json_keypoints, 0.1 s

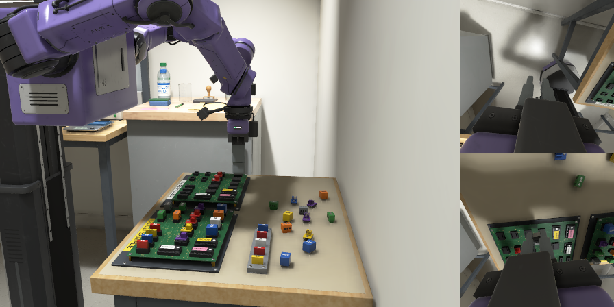R 437 -2 69, 0 -1 -100, 9 -100 1, 14. L 402 365 128, 0 0 -100, 0 -100 0, 19. Base. Camera 560 -996 357, -14 96 -24, 99 14 -1
{"right": {"points": [436.9, -1.2, 189.3, 436.0, 14.8, 69.2, 439.0, -19.2, 69.5]}, "left": {"points": [401.6, 364.7, 247.8, 402.2, 345.8, 127.7, 402.3, 384.3, 127.8]}, "base": [0.0, 0.0, 0.000]}

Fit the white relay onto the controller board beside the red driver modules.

{"right": {"points": [424.8, 22.4, 177.0, 425.5, 32.3, 57.0, 425.4, 12.3, 57.1]}, "left": {"points": [401.9, 364.2, 247.8, 402.4, 345.2, 127.8, 402.6, 383.7, 127.9]}}
